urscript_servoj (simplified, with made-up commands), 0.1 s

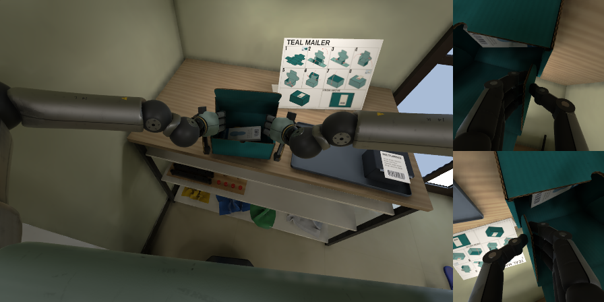R joints 90 45 -111 122 -30 -55 52, 612 -113 984, 80 18 -58, -6 98 21, 0, tips 0 -9 145, 23 7 147, 0 8 147, -23 9 147. L joints 87 44 -108 120 -27 -54 45, 616 93 984, 79 -22 -57, 13 97 -20, 0, tips 0 8 143, 23 -6 146, 0 -7 146, -23 -7 146. Torso joints 766. Base. Head 6 54. Camera 127 7 1483, 58 6 -82, 10 -99 0
right: servoj([1.5688, 0.7868, -1.9379, 2.1214, -0.5269, -0.9585, 0.9071])
right: rq_move(255)
right: set_thumb([0.000, -0.009, 0.145])
right: set_index([0.023, 0.007, 0.147])
right: set_middle([0.000, 0.008, 0.147])
right: set_ring([-0.023, 0.009, 0.147])
left: servoj([1.5123, 0.7766, -1.8837, 2.0967, -0.4737, -0.9370, 0.7845])
left: rq_move(255)
left: set_thumb([0.000, 0.008, 0.143])
left: set_index([0.023, -0.006, 0.146])
left: set_middle([0.000, -0.007, 0.146])
left: set_ring([-0.023, -0.007, 0.146])
set_torso([0.766])
set_base([0.000, 0.000, 0.0000])
set_head([0.1005, 0.9508])

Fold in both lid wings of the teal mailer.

right: servoj([1.5684, 0.7861, -1.9381, 2.1190, -0.5261, -0.9554, 0.9070])
right: rq_move(253)
right: set_thumb([0.000, -0.010, 0.145])
right: set_index([0.023, 0.008, 0.147])
right: set_middle([0.000, 0.009, 0.147])
right: set_ring([-0.023, 0.011, 0.147])
left: servoj([1.5118, 0.7762, -1.8825, 2.0933, -0.4749, -0.9331, 0.7876])
left: set_thumb([0.000, -0.010, 0.134])
left: set_index([0.023, 0.005, 0.141])
left: set_middle([0.000, 0.005, 0.141])
left: set_ring([-0.023, 0.008, 0.139])
set_head([0.0977, 0.9495])
